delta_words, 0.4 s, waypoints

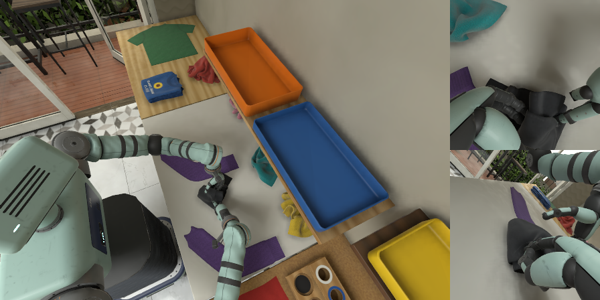R -10 893 217, -6 98 17, -36 -18 92, 0, tips 28 65 79, 24 93 102, 5 34 54. L -47 849 301, -43 73 -53, -64 -66 -39, 48, tips 12 -9 105, 18 -71 105, 3 -69 105. Base. Camera 1696, 1 86 51, 100 -1 0

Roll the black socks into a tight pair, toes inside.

R right 0t500500500i500500500m500501500 L left 3 up 11 near 4 tipaway 12 ccw 3 tipright 14 open 12t501506500i500495500m501494500 B500500500
